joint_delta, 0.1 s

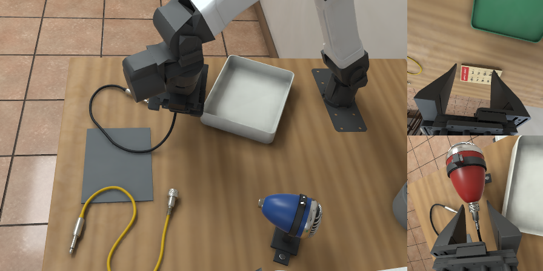R joints 19 29 90 71 118 -59, 412 -298 67, 1 -49 -87, -99 14 -9, 48. L joints 0 26 75 80 89 1, 398 293 112, -2 -2 -100, -1 100 -2, 75. Camera 493 394 663, -14 -66 -74, -99 11 9

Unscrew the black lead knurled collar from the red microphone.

R539376688262600537500
